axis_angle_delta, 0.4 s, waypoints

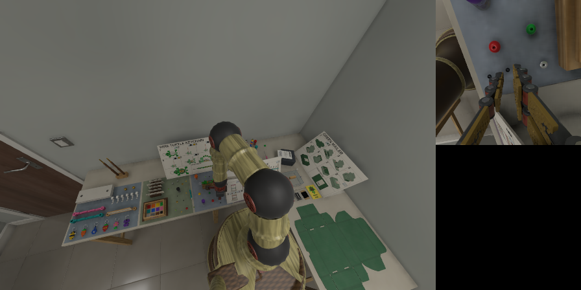R 376 36 38, 0 0 -100, 96 -29 0, 16. Base. Camera 49 168 1110, 58 -21 -79, -33 -94 0

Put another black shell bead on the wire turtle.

position: -0.1 0.0 -2.1
base: 0.0 0.0 0.0
